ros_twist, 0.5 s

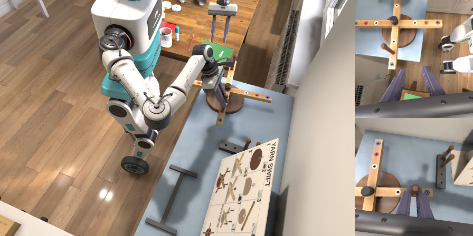R 488 -189 971, 46 -8 -88, -17 -99 0, 13. L 410 174 1014, 5 -36 -93, -99 -12 -1, 48. Base. Camera 437 -902 1810, -12 57 -81, 98 22 1

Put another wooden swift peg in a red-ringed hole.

right_twist: {linear: {x: -0.001, y: 0.000, z: -0.008}, angular: {x: 0.00, y: 0.00, z: 0.00}}
right_gripper: {position: 0.000}
left_twist: {linear: {x: 0.000, y: 0.000, z: 0.000}, angular: {x: 0.00, y: 0.00, z: 0.00}}
left_gripper: {position: 0.048}
cmd_vel: {linear: {x: 0.000, y: 0.000}, angular: {z: 0.000}}
